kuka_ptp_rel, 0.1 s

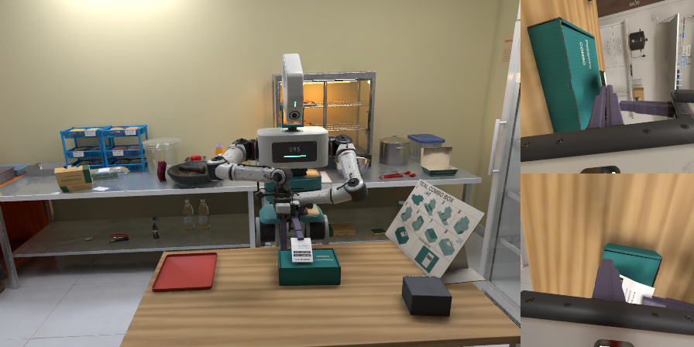R joints 88 21 -86 78 79 -88 -30, 570 -94 145, 17 -1 -99, -98 6 -17, 0. L joints 68 2 -112 109 -6 -114 21, 476 -21 130, 96 7 -26, 26 1 97, 0. Torso joints 392. Base. Camera 1769 -197 768, -96 2 -27, 3 100 -3

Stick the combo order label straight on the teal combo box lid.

R: PTP_REL {A1 -0.69, A2 -2.49, A3 -0.29, A4 -1.17, A5 -0.87, A6 0.28, A7 1.62}
L: PTP_REL {A1 -0.91, A2 -0.24, A3 -0.72, A4 -1.23, A5 -0.70, A6 0.55, A7 0.57}
L: GRIP(0.0)
